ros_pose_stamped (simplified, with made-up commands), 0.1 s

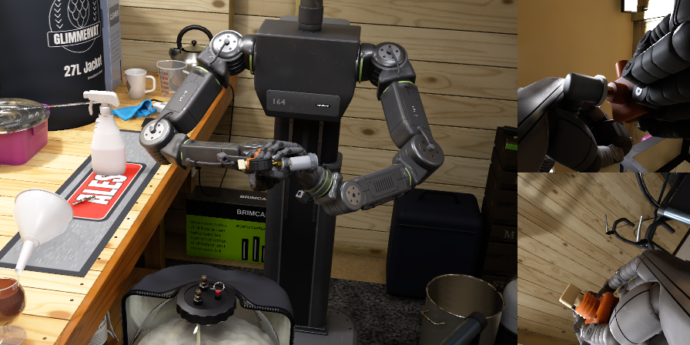R 598 -48 1163, 65 7 76, 70 33 -63, 18, tips 13 18 104, 14 60 105, 5 38 53, -9 36 47, -18 35 43. L 646 -30 1189, 66 -75 7, 33 21 -92, 15, tips 12 -23 105, 17 -50 105, 4 -52 105, -11 -51 101, -23 -47 92. Camera 1878 141 1762, -89 -13 -43, -16 99 3
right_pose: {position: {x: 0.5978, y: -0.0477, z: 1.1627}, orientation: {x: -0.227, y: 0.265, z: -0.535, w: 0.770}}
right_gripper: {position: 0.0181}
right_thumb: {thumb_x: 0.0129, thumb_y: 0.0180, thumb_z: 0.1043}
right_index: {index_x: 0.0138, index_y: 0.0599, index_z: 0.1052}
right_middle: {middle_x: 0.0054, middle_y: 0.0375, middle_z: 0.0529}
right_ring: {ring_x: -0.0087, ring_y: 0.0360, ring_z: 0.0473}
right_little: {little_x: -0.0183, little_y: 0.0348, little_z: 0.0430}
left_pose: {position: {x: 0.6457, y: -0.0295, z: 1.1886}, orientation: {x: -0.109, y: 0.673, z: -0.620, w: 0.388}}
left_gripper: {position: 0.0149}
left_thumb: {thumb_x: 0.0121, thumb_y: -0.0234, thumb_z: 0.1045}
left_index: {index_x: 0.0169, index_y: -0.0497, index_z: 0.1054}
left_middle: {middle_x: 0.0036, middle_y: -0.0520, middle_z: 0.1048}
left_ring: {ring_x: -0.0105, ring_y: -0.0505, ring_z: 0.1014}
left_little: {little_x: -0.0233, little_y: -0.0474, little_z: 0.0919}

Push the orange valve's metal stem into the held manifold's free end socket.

right_pose: {position: {x: 0.5962, y: -0.0443, z: 1.1630}, orientation: {x: -0.227, y: 0.265, z: -0.534, w: 0.770}}
right_gripper: {position: 0.0030}
right_thumb: {thumb_x: 0.0188, thumb_y: 0.0520, thumb_z: 0.0903}
right_index: {index_x: 0.0184, index_y: 0.0258, index_z: 0.0895}
right_ring: {ring_x: -0.0090, ring_y: 0.0355, ring_z: 0.0469}
right_little: {little_x: -0.0180, little_y: 0.0347, little_z: 0.0429}
left_pose: {position: {x: 0.6458, y: -0.0297, z: 1.1888}, orientation: {x: -0.110, y: 0.674, z: -0.620, w: 0.387}}
left_gripper: {position: 0.0006}
left_thumb: {thumb_x: 0.0152, thumb_y: -0.0573, thumb_z: 0.0886}
left_index: {index_x: 0.0166, index_y: -0.0289, index_z: 0.0956}
left_middle: {middle_x: 0.0035, middle_y: -0.0433, middle_z: 0.1012}
left_ring: {ring_x: -0.0098, ring_y: -0.0470, ring_z: 0.1002}
left_little: {little_x: -0.0232, little_y: -0.0481, little_z: 0.0919}
